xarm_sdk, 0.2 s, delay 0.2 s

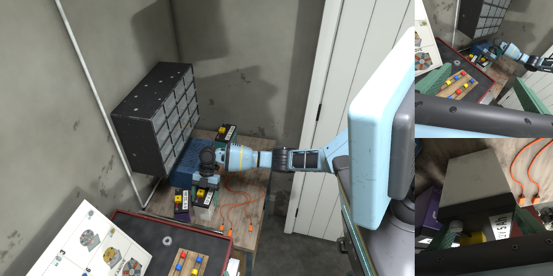R 536 -391 75, 13 49 -86, -97 25 0, 90. L 481 87 414, 23 -93 -28, -96 -27 12, 110. Base. Camera 397 331 1077, 10 -75 -66, -99 -5 -9
right.set_servo_cartesian([536.0, -391.1, 75.5, 179.8, 30.6, -104.8])
right.set_gripper_position(692)
left.set_servo_cartesian([480.6, 86.6, 413.9, 156.6, -72.2, -51.9])
left.set_gripper_position(850)
base.move(0.0, 0.0, 0.0)

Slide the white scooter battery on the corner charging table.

right.set_servo_cartesian([536.1, -390.9, 75.0, 180.0, 30.6, -104.7])
right.set_gripper_position(383)
left.set_servo_cartesian([480.6, 86.5, 414.0, 156.6, -72.2, -51.9])
